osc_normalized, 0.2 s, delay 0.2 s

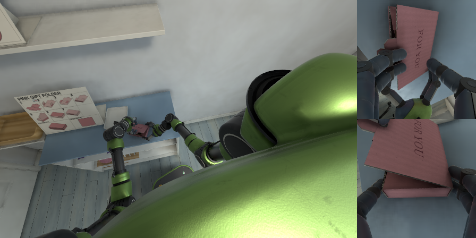R 511 0 21, 56 64 -53, 76 -65 3, 86, tips 0 -51 145, 12 52 146, -12 52 147. L 540 48 101, 20 -17 -96, 71 -65 26, 29, tips 0 23 145, 12 -22 146, -12 -22 147. Base. Camera 87 -32 893, 40 -23 -89, -51 -86 0

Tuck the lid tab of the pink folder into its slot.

[-0.001, 0.002, 0.001, 0.000, 0.000, 0.000, -0.13, 0.000, -0.006, 0.000, 0.000, 0.006, 0.000, 0.000, 0.006, -0.006, -0.029, 0.029, -0.106, -0.014, -0.008, -0.007, 0.52, 0.000, 0.000, 0.000, 0.000, 0.000, 0.000, 0.000, 0.000, 0.000, 0.000, 0.000, 0.000]
